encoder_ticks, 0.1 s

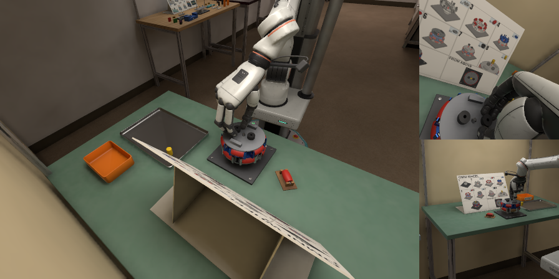R joints -10 -2 103 -44 61 34, 616 37 121, 0 1 -100, 88 -47 -1, 21, tips 22 46 175, 33 87 177, 9 89 177, -14 58 83, -31 58 75. Torso joints 299. Camera 1068 231 555, -59 -40 -71, -52 85 -5
1930,2024,3224,1546,2740,2440,21,22,46,175,33,87,177,9,89,177,-14,58,83,-31,58,75,299

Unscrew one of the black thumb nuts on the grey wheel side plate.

1876,2090,3150,1382,2942,2652,22,22,44,176,33,88,178,9,89,178,-14,58,88,-31,57,80,299
